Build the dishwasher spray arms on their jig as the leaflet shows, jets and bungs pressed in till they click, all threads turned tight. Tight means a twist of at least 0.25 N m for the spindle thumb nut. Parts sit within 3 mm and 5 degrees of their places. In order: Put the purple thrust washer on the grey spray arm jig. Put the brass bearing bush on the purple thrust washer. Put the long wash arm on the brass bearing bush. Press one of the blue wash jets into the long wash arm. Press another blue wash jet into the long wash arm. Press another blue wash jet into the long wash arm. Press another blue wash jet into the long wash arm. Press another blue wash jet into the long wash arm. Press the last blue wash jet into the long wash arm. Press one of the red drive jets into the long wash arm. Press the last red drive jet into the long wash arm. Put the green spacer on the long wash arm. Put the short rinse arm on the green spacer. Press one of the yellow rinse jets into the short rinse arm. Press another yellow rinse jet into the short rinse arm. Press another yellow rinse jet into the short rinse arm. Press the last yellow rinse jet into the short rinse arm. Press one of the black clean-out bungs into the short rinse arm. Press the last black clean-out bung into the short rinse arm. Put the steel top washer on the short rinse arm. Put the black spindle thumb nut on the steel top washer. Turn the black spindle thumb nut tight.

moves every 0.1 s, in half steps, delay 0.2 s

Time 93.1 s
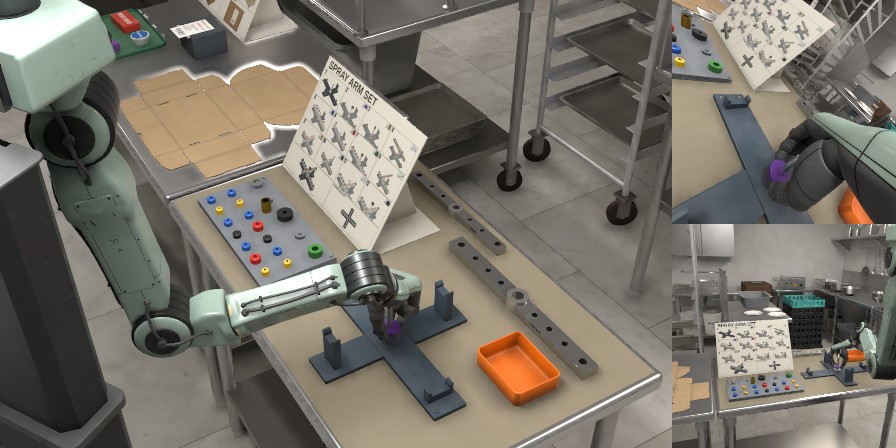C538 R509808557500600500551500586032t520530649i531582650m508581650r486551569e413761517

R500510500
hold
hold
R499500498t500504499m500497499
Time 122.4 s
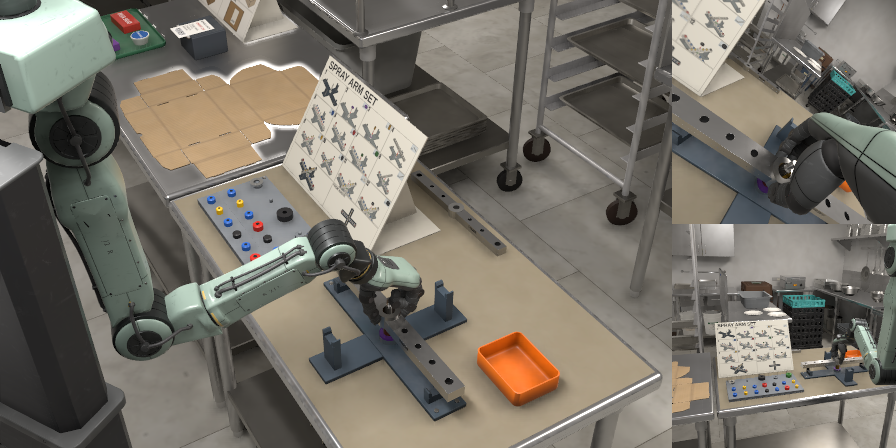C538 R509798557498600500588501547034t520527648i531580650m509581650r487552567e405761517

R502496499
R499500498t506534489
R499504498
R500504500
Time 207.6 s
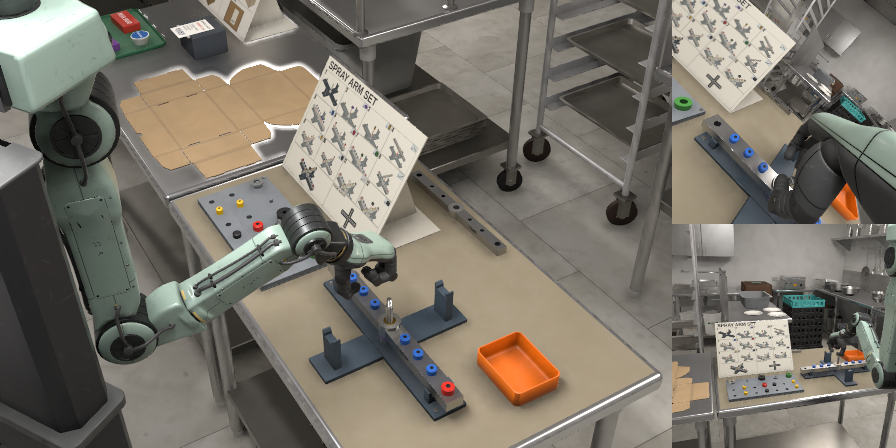C538 R495786567505600504576494564014t522533628i523580630m508552589r487548580e397761515

R441504585503488501500
R441504585503490501500
R441506585501490502500
R441510585501488502500
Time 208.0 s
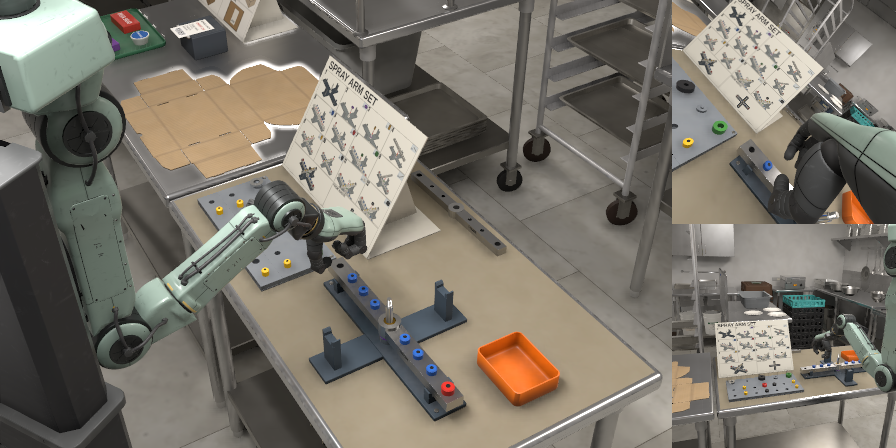C538 R482786586506600504571493570014t522533628i523580630m508552589r487548580e395761512

R442512587503488501500
R442512587503490501500
R441514585503490501500
R441520585503488501500
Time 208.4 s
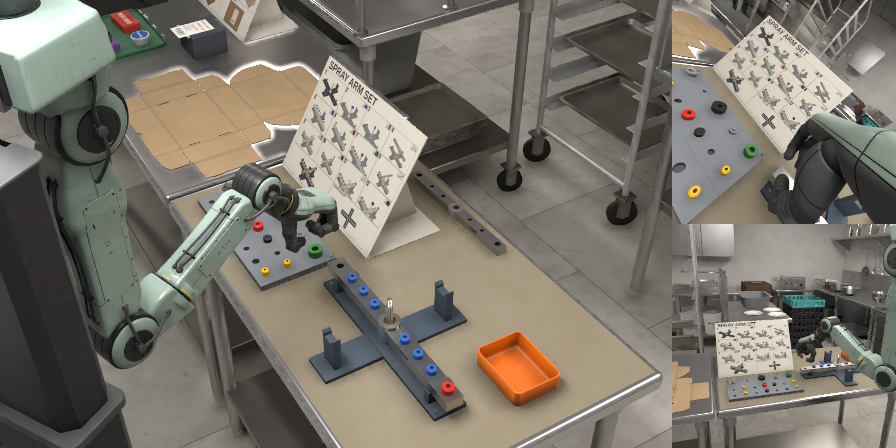C538 R468789605505600504565494576014t522533628i523580630m508552589r487548580e398761514

R442522584503490501500
R442526583501490502500
R443530582501490502500
R449534575503492501500
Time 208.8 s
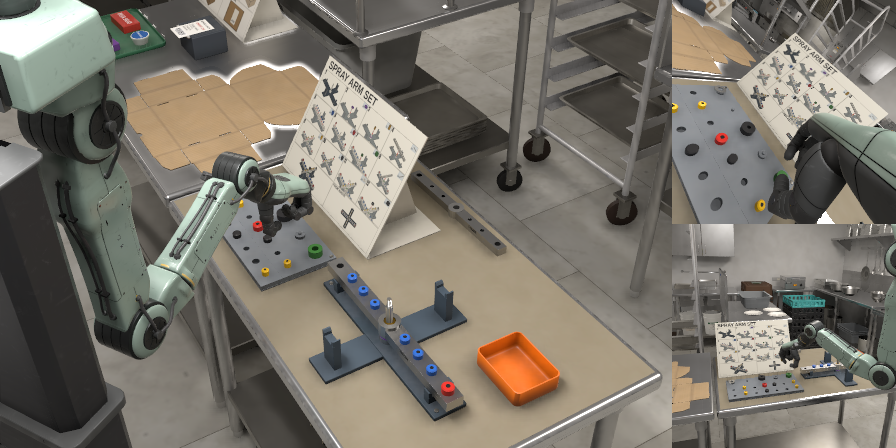C538 R453795626504600504558494581014t522533628i523580630m508552589r487548580e401761519

R456534567503494501500
R465532552
R474528539
R485522525
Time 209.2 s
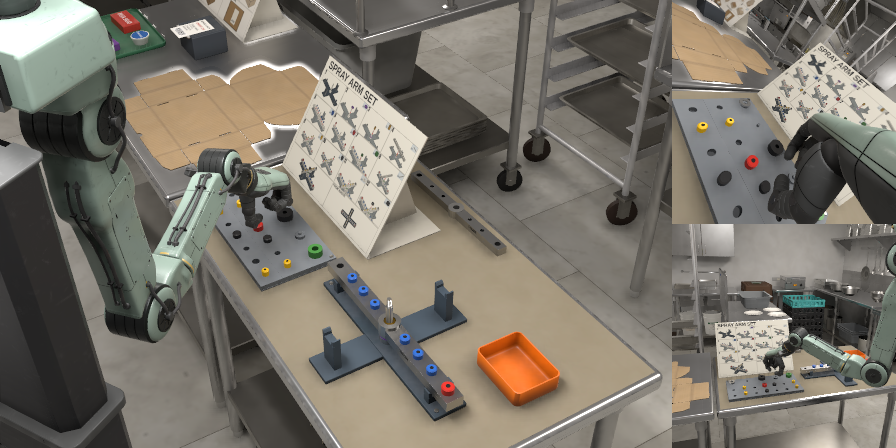C538 R444801638504600505556494583014t522533628i523580630m508552589r487548580e403761527

R493514512
R495506504500498500500
hold
R500500500
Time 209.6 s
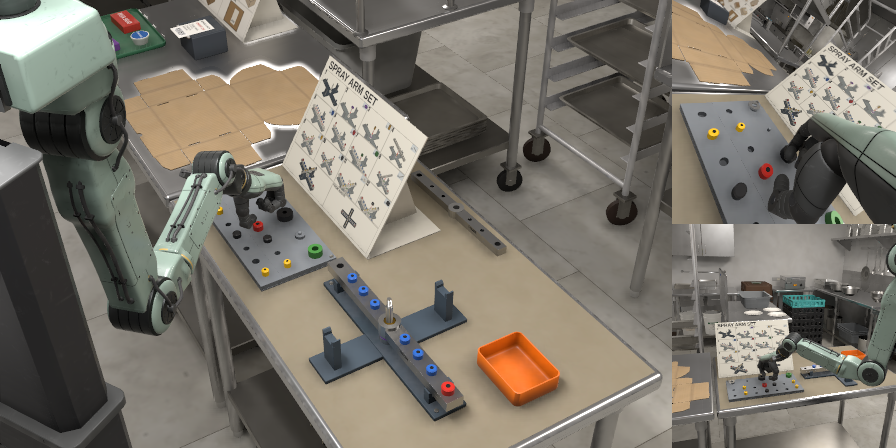C538 R442804641504600505555493583014t522533628i523580630m508552589r487548580e403761529

hold
hold
R497508508
R495516513
R495522513
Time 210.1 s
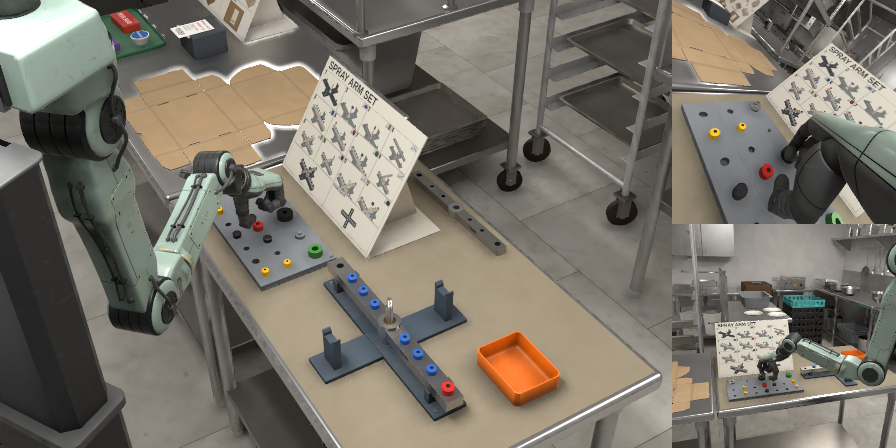C538 R442805642504600505555493583014t522533628i523580630m508552589r487548580e403761529

R495524509
R498528505
R500530500
R500524500
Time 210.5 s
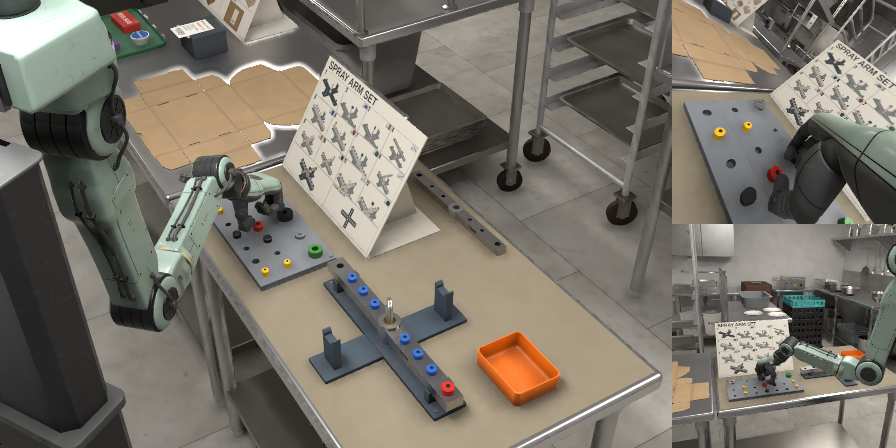C538 R441811644504600505555494583014t522533628i523580630m508552589r487548580e403760531

R500518500t500502500i500499500
R500510500t500505500i500496500
hold
R500502500i500496500
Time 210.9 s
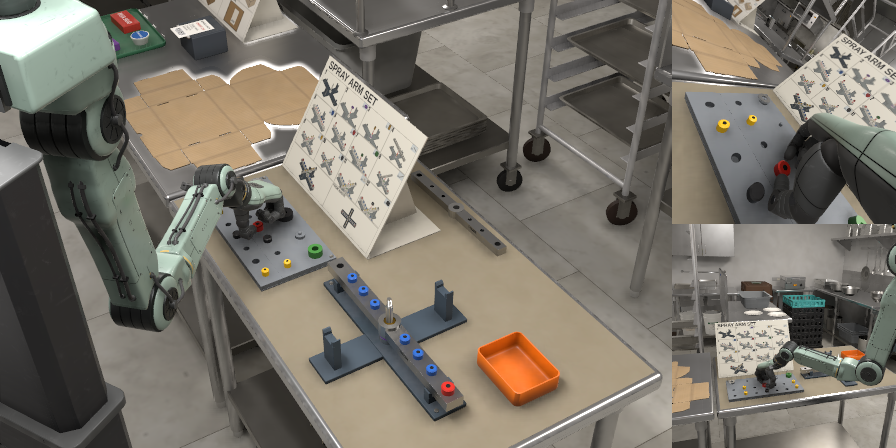C538 R441815644504600505555494583011t522535628i523579630m508552589r487548580e403760530

Rt500497500i500500501
R500500500t501502498i501495498m500500499r500500498
Rt501509496i502490495m500500496r500500496
R500498500t501513494i502487493
R500490500t501512495i502489495m500500496r500500496
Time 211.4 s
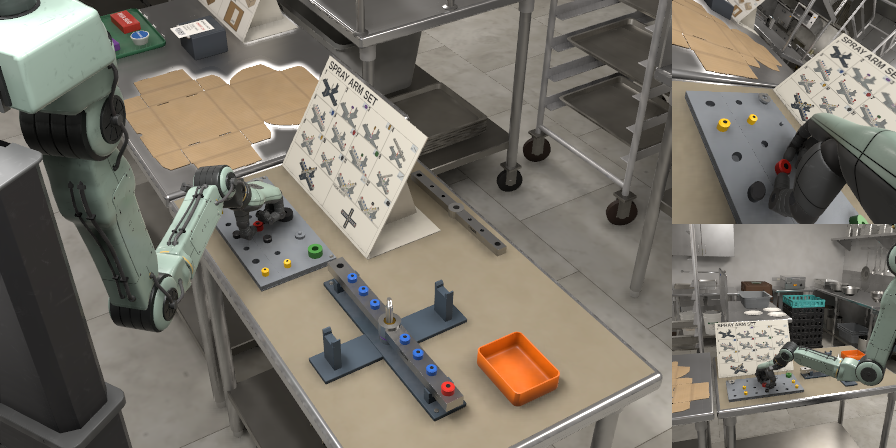C538 R441815644504600505555493583009t523536628i524575630m508552588r487548579e403760530

R503478496t501513495i502488495m500500496r500500497
R517464483m500500496r500500497
R532454469m500500496r500501497
R550458450m500500496r500501497
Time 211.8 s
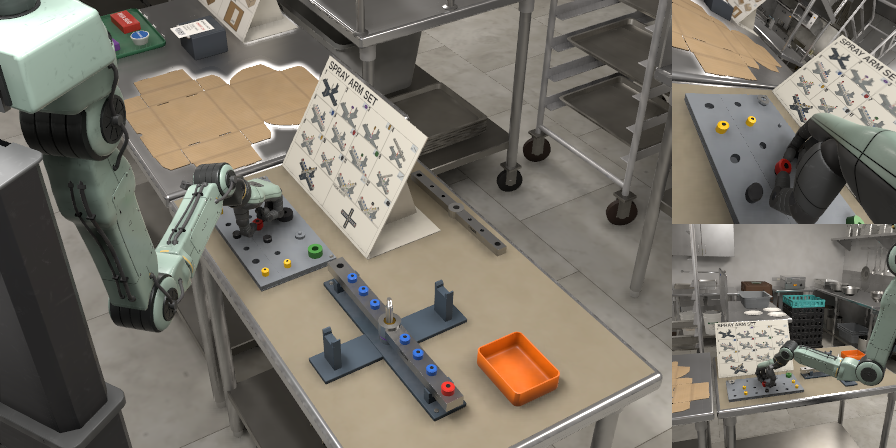C538 R441812644504600505555493583007t522537628i524575630m508552583r487548574e403761529

R562466435
R569474430m500501497r500501497
R571482429
R571486431
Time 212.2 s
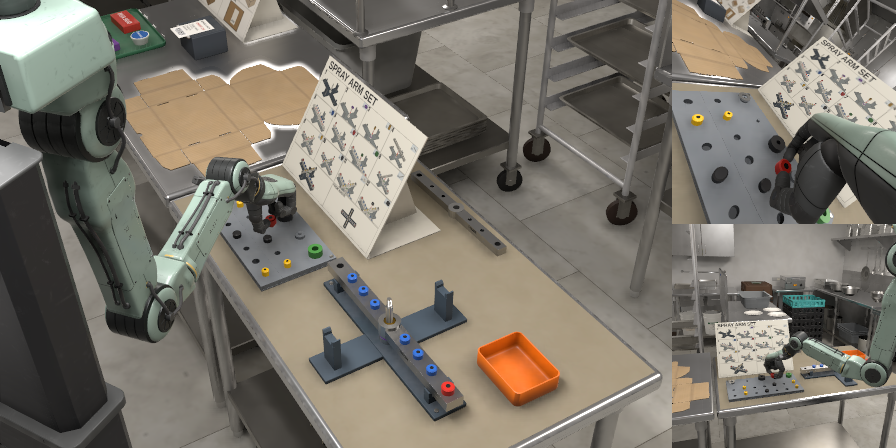C538 R453803632504600506555493583007t522538628i524575630m508552578r487549570e403761523

R572490428t502513494m500501499r500502499
R572494428
R571496429
R564500434
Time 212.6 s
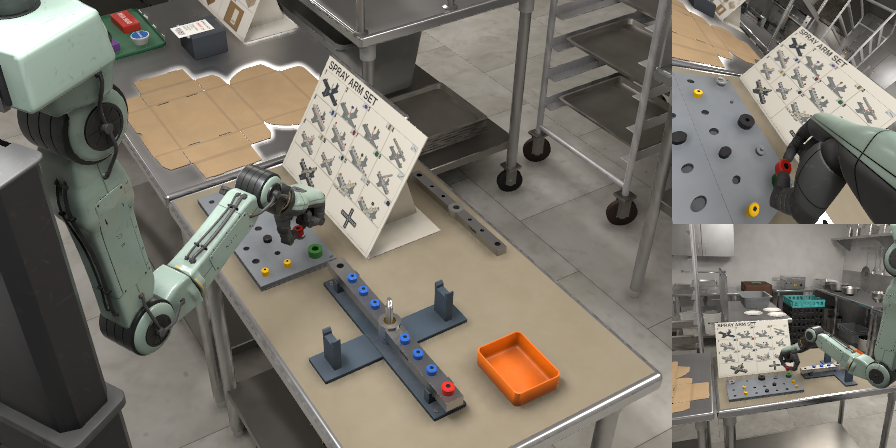C538 R469800616504600506555493583008t522538628i524575630m508554576r487551568e402761519

R557502442
R547504454
R536504463
R524504476
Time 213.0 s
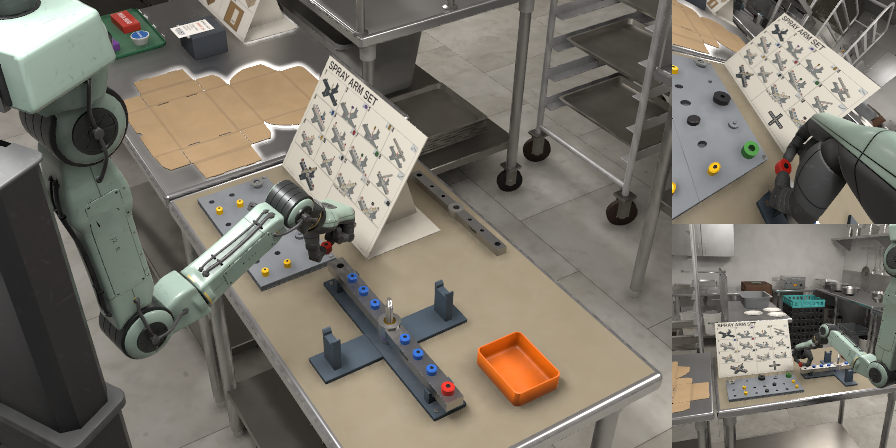C538 R483800603504600506555493583008t522538628i524575630m508554576r487552568e403761518

R514502487
R506502495
hold
hold
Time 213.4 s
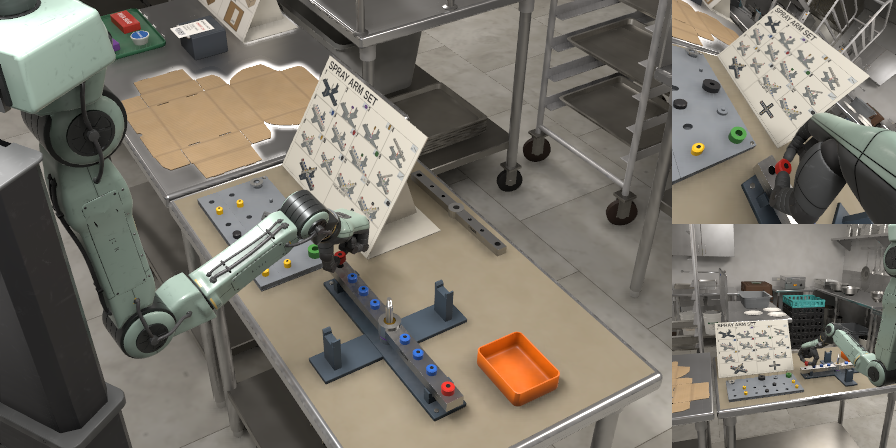C538 R487801598504600506555493583008t522538628i524575630m508554576r487552568e403761518

hold
hold
R500502504
R498508510
R497512512
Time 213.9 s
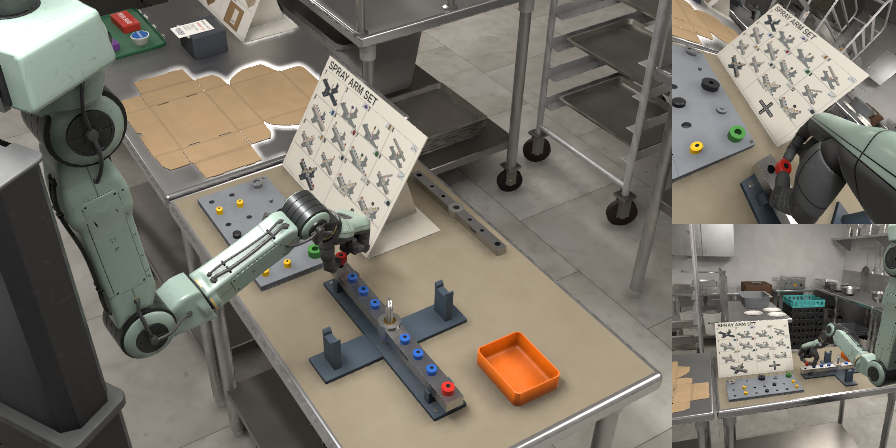C538 R488801598504600505555493583008t522538628i524575630m508554576r487552568e404761519

R498512510
R498512505
R498510501
R499510498
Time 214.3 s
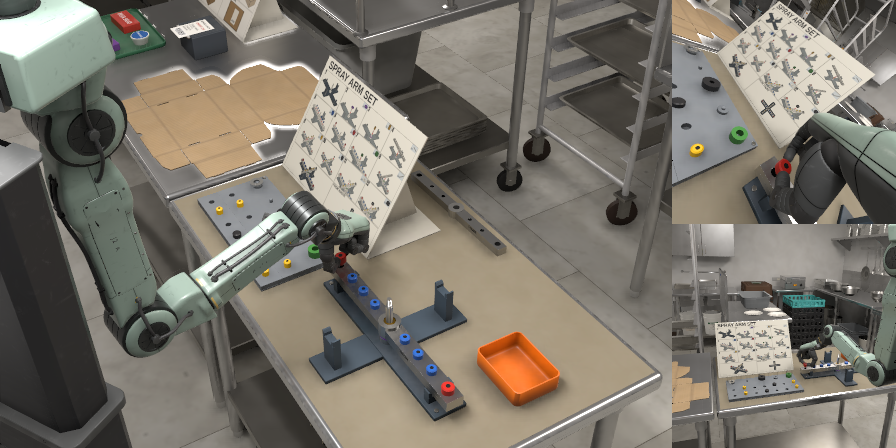C538 R487803600504600505555493583008t522538628i524575630m508554576r487552568e404761519

R500508500
R500510500
R500510500
hold
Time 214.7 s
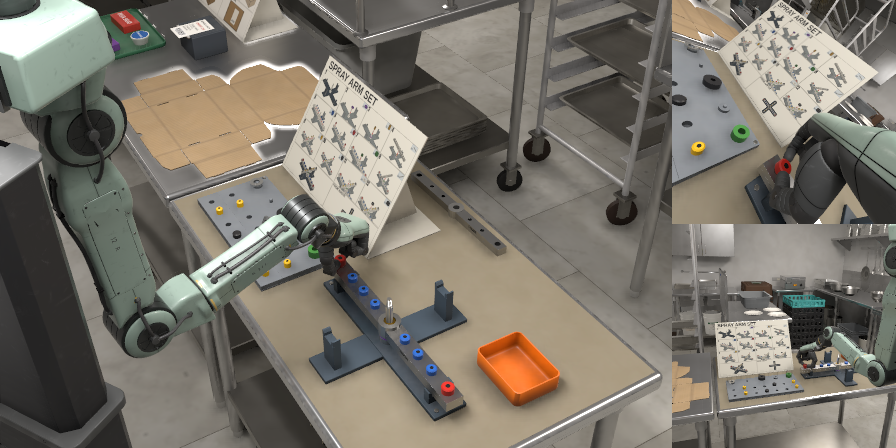C538 R487805600504600506555493583008t523537628i524574630m508554576r487552568e403761519

hold
R500512500t502517492i503484493
R500518500t502518491
R500520500
R498524501
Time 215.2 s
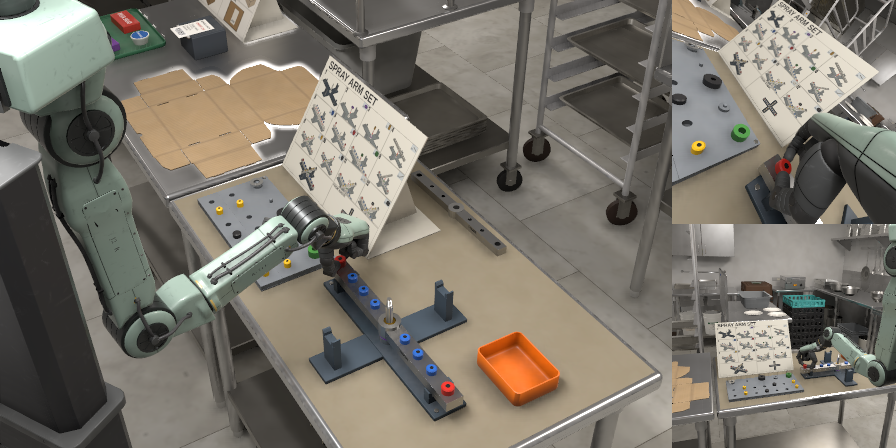C538 R487806600504600506555493583008t523537628i524574629m508554576r487552568e403761519

R498526501
R500524500
Rt502518493i503483492
hold
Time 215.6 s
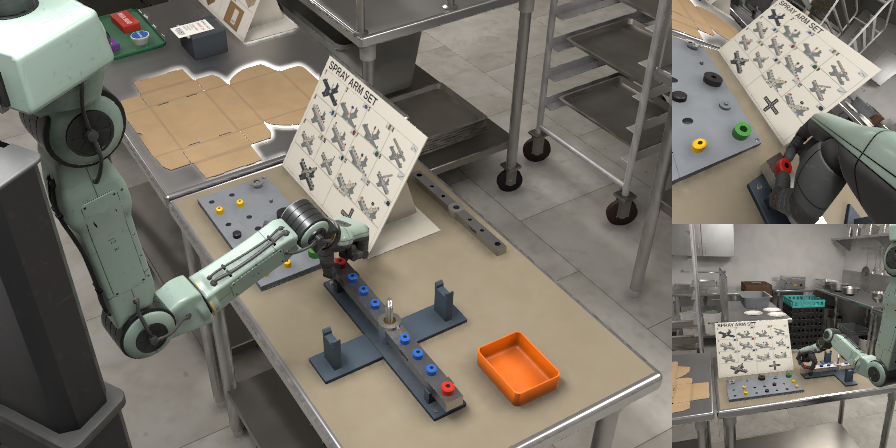C538 R487807600504600506555492583008t523537627i524575629m508554576r487552568e403761519

hold
R500516500
R500508500t501514495i502487494
R500504500t501505498i501495498
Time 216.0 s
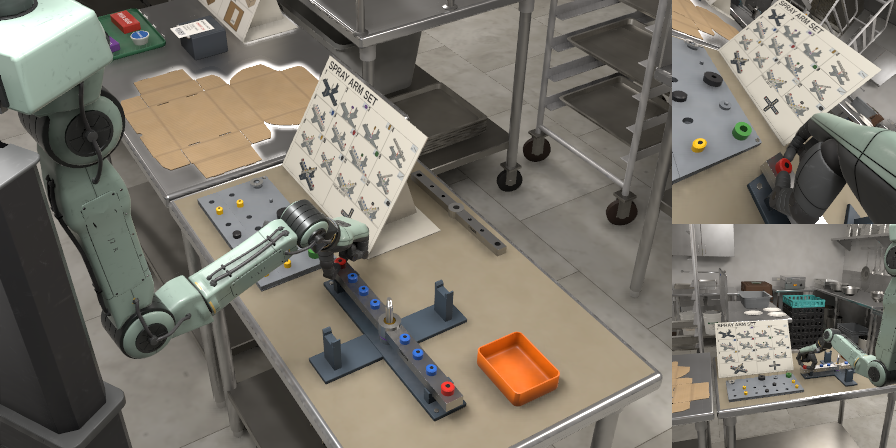C538 R487807600504600506555492583008t522537627i524575629m508554576r487552568e403761519

R500502500t500500499i500500499
R500500500t500499500i500501500
R500498500t500498500
R500490500i500501500
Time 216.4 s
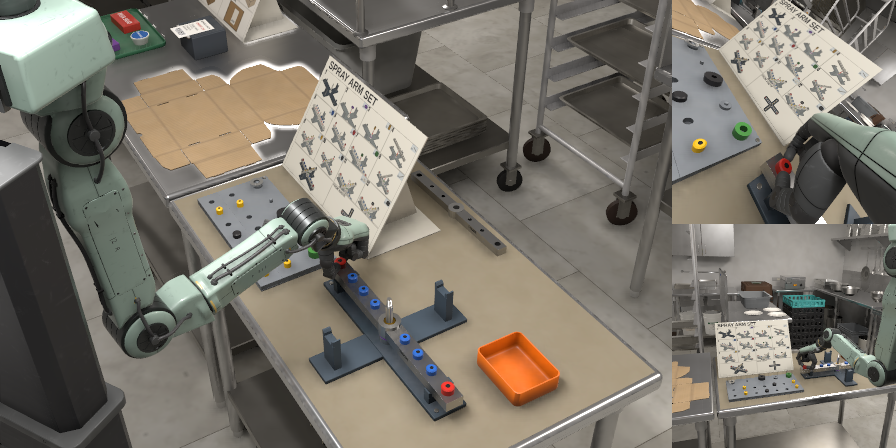C538 R487807600504600505555493583009t522537627i524576629m508554576r487552568e403761519

R500482500t500497500i500502500
R500472500t500497500i499503500
R500468500m500499505r500498505
R500474500t500499501i500502501m500498509r500499506
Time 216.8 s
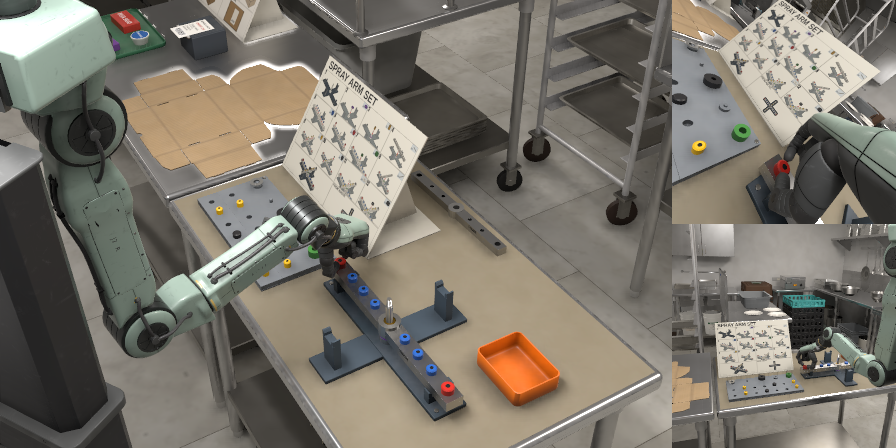C538 R487804600504600505555493583013t522534627i524578630m508554576r487552568e404761519

R500486500m500498509r500499506
R500494500m500500507r500499506
R500498500m500500505r500498505
Rr500498504
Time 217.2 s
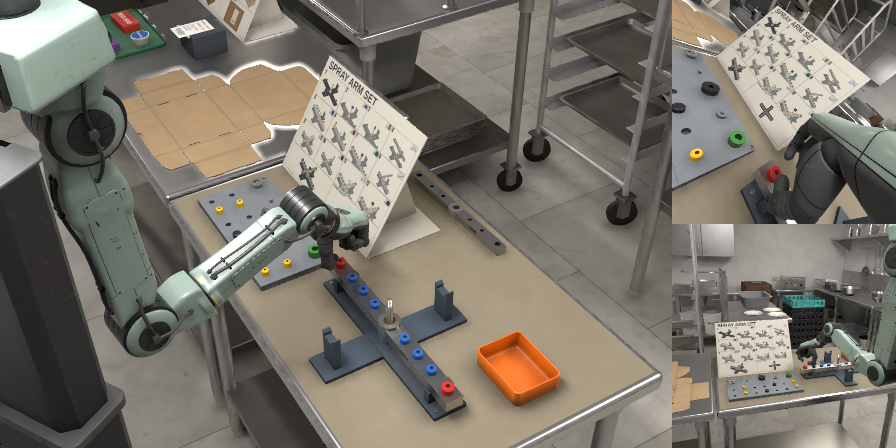C538 R487799600504600506555493583015t522532628i523580630m508552585r487550574e404761519

hold
Rt500499501i499501501
Rt500497505i499505507m500500505
Rt500485516i500519517m499502524
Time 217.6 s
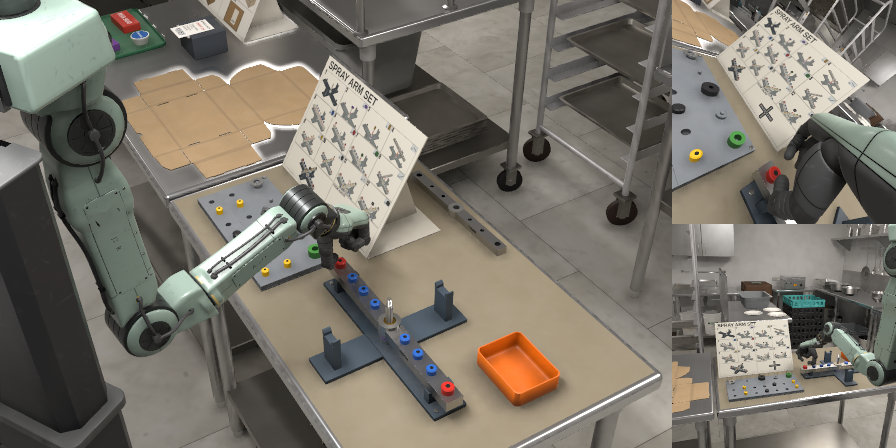C538 R487799600504600505555493583015t522532628i523580631m508552589r487548579e404761519

Rt502469520i503533518m498526549
Rt499463513i505535509m500564552r500500501
Rt497471503i506519502m501562533
Ri505507499m502543509
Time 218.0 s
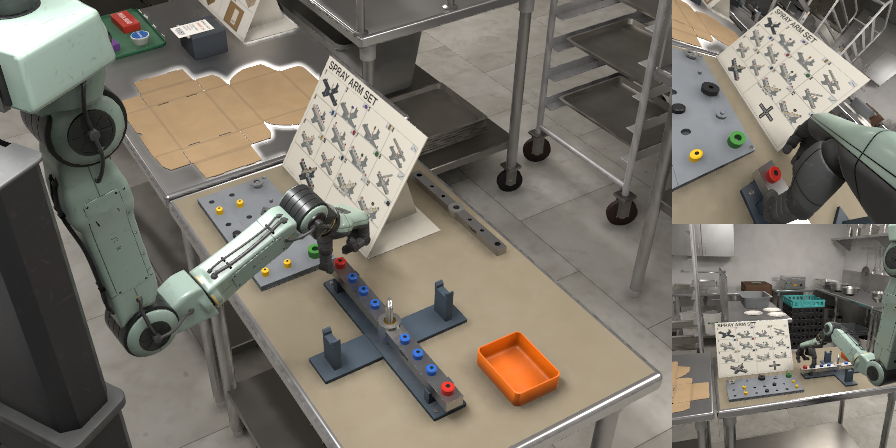C538 R487799600504600505555493583077t523502650i525615651m506579641r487548579e404761519

Ri504504499m501519499
Ri502503499m501509499
Rt499501500i501502499m500498500
R496498506t500505501i500496500m500491500
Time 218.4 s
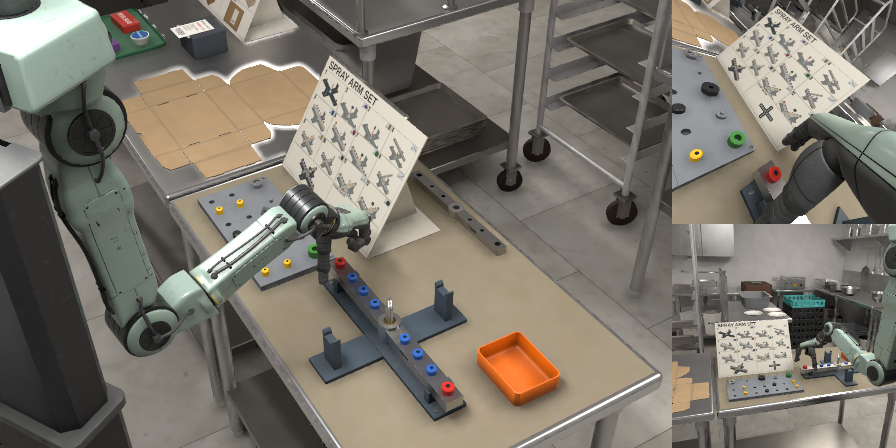C538 R487799600504600505555493583115t520487648i530622650m508624650r487548580e404761519

R493498512t500508501i500493500m500488500
R485496520498502501500t500510501i500494499m500489500
R476494529496502502500t499510500m500490500
R470494539497500504500t499510500i501495499m500489500
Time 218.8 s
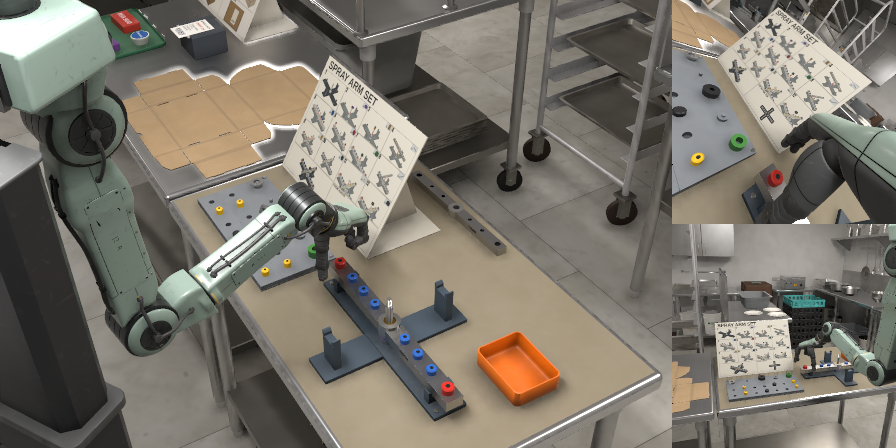C538 R485799603504600505555494583098t520496649i530613651m508612650r487548580e404761520

R468496544495500504500t500510500i501493499m500489500
R469500543t500511500i500491499m500489500
R474502539497498504500t500511500i500490500m500489500
R479502530497498504500t500510500i500490500m500489500
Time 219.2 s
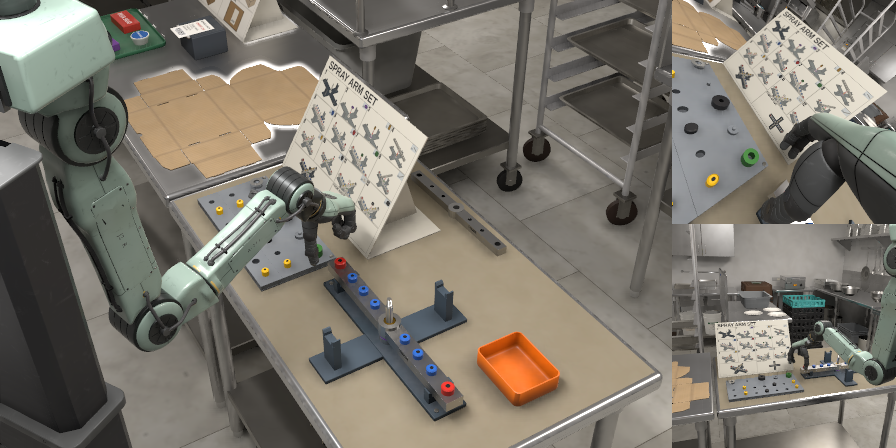C538 R478798612502600501556498583074t519509649i531604650m508598650r487548580e406761523

R482502524t500509500i500489500m500489500
R487502515t500509500i500489500m500495500
R493502508500500500500t500509500i500489500m500496500
Rt500503500i500495500
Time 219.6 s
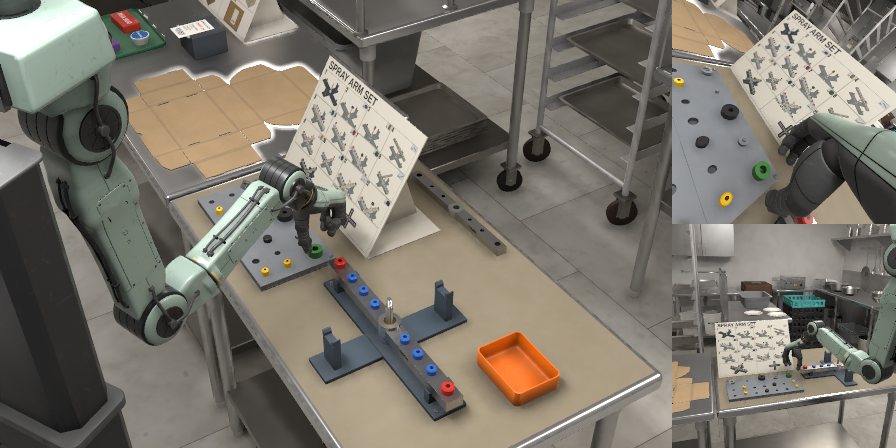C538 R474799617500600500555500583048t519521649i531591650m508585650r487548580e407761525

Rt500503500i500497500
R500500500m500499500
Rt501510498i499495499m500495499r500501497
Rt500503500i500499500m500501500r500501500
Rm500502500
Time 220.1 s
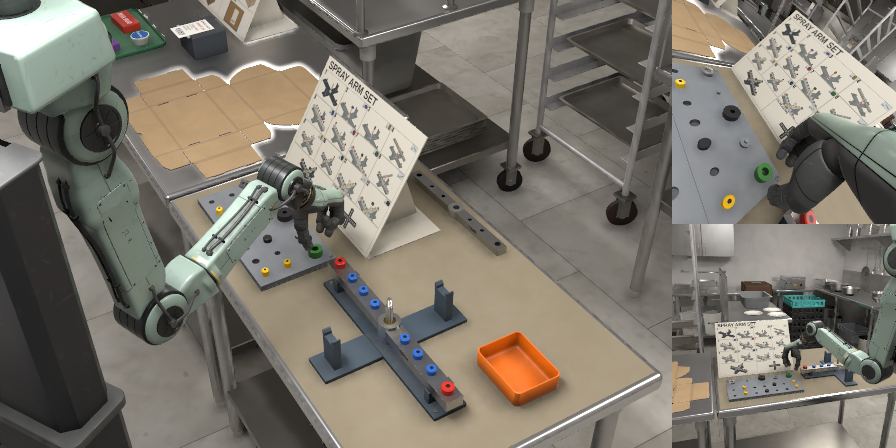C538 R474799617500600500555500583038t519527649i531584650m508583650r487548580e407761525

Rr500499501
Rt500499500
hold
hold
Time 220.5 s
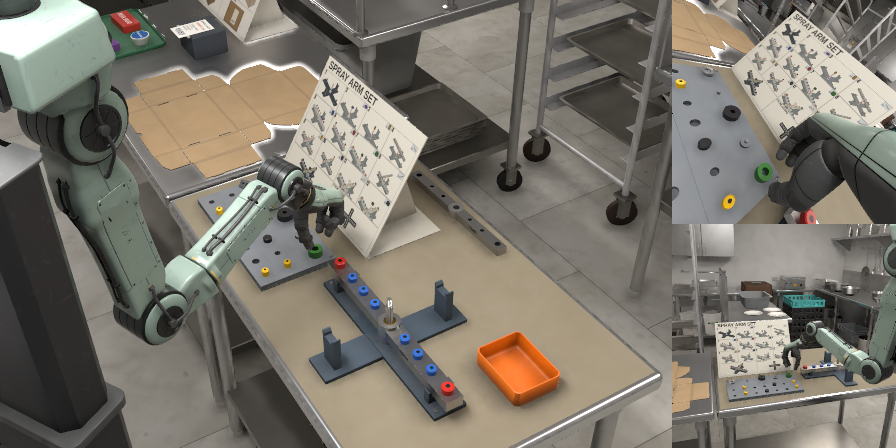C538 R474799617500600500555500583036t519529649i531583650m508584650r487548579e407761525

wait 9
R495506509
R492512517
R492516517
R494520511
R496524506
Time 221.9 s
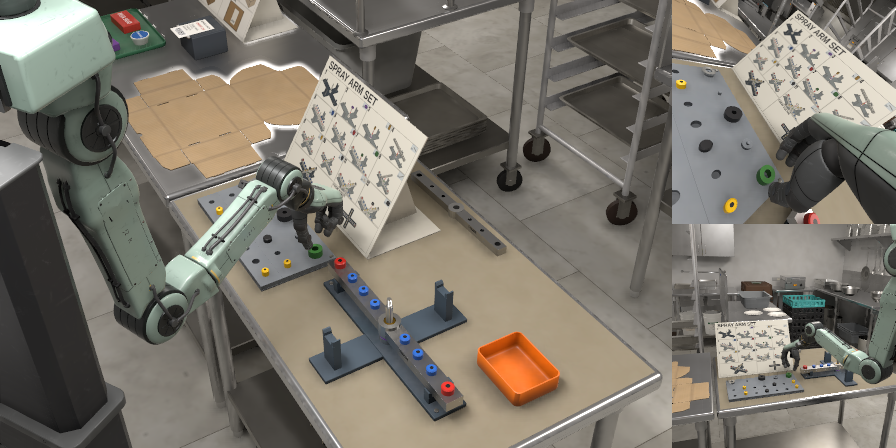C538 R473800620500600500555500583036t519529649i531583650m508584650r487548579e407761526

R498528501
R499528498
R499526498t500502500i500498500m500499500
R500518500t500505500i500495500m500495500
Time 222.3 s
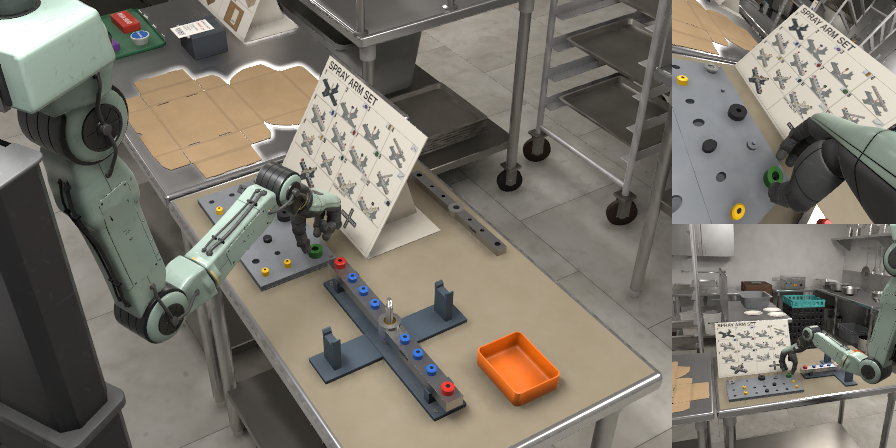C538 R472806621500600500555500583036t519529649i531583650m508584650r487548579e407761525

R500512500t500505500
Rt500505500i500495500m500495500
R500502500t500504500i500495500m500495500
Rt500499500i500495500m501500500
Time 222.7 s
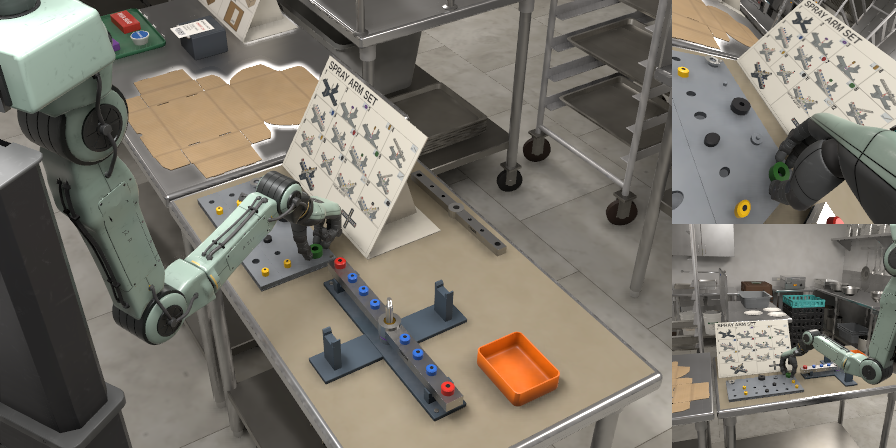C538 R472810620500600500555500583027t520533649i531579650m508580650r487548579e407761525

Rt500504499i500498499m500499499
Rt501514496i499496498m500495498r500501498
Rt502518495i499494498m499493497r500500496
Rt501513497i499494499m500494498
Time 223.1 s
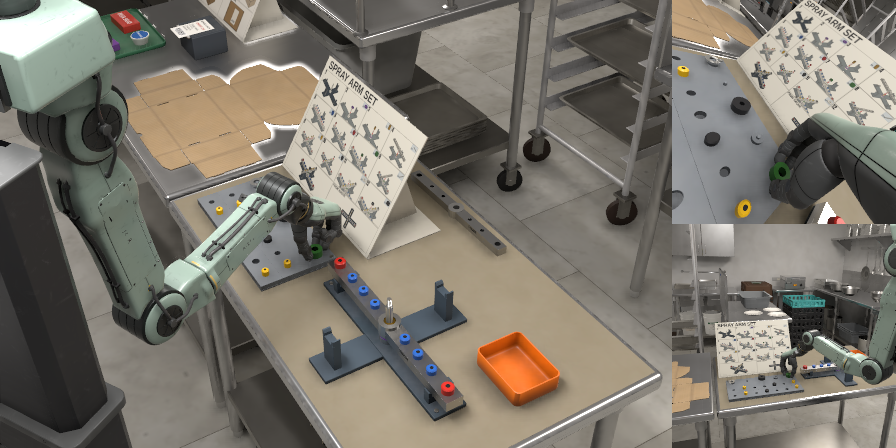C538 R472810621500600500555500583025t519534649i531576650m508578650r487548579e407761525

Rt501514496i499493498m500493497r500500497
R500498500t501515496r500500497
R500488500t502516495i498492497m500491497r500500497
R502474499t502517496r500501497
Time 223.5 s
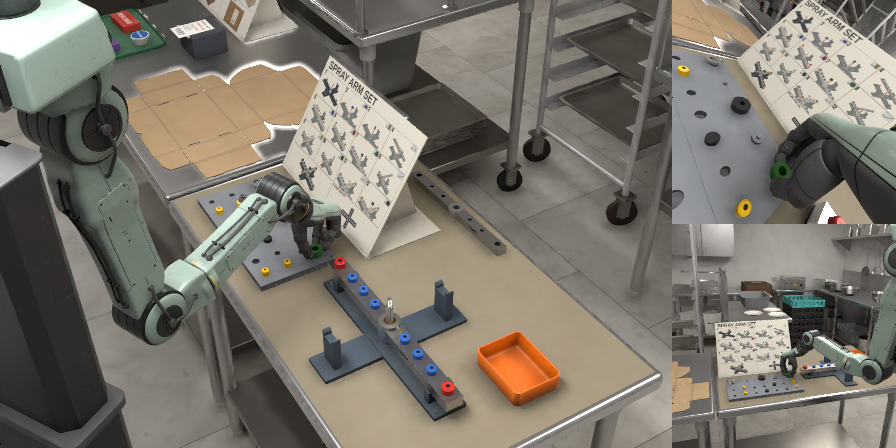C538 R472810620500600500555500583022t520536648i531576650m508578649r487548575e407761525

R506454490i499492498r500501497
R513436476t502518495i499491498m499491497r500501497
R525430455t502519494r500501497
R535432439t502521493i498489497m499489496
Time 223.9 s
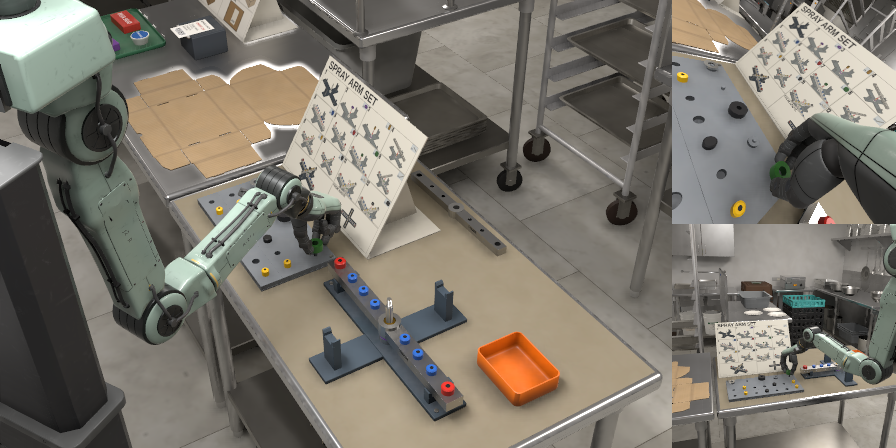C538 R473802619500600500555500583022t520536649i531576650m508578649r487549571e407761525

R543440427t502522493r500501498
R546450419t502521493r500502499
R548460413
R551468412
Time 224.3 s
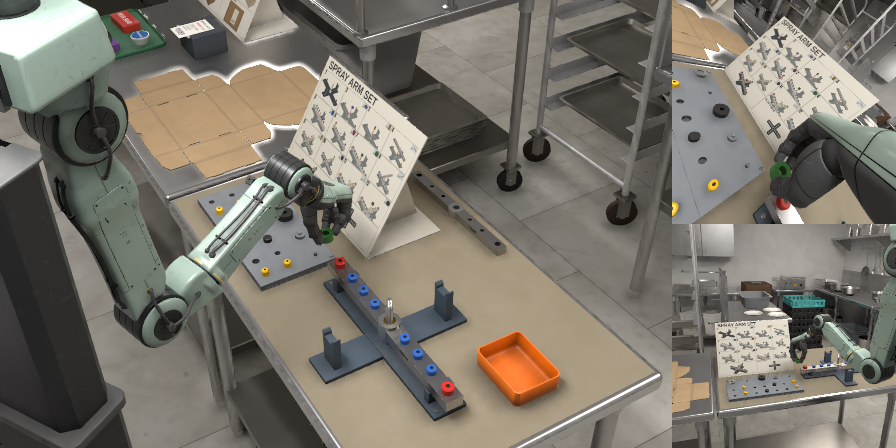C538 R481788605500600501555499583021t520537648i531576650m507578649r487551568e408761523

R553476411
R553482411
R552488409
R552494409
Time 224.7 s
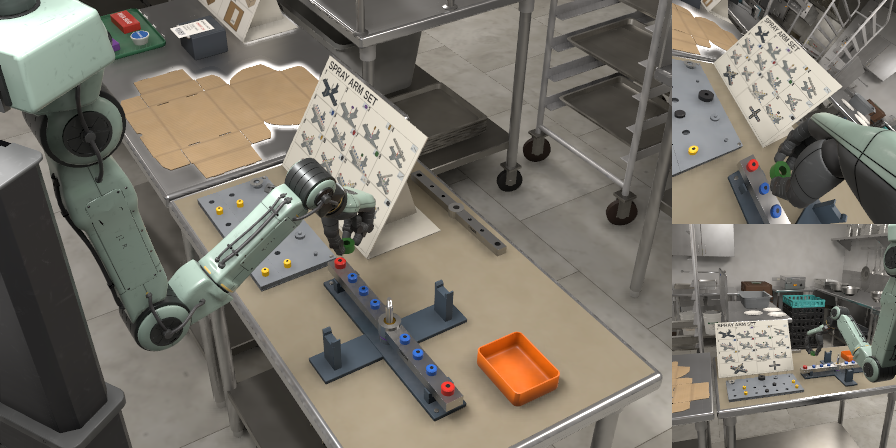C538 R492781586500600501555499584021t520537648i531576650m507578649r487552568e411761521

R549500415
R544504424
R535510437
R526512452
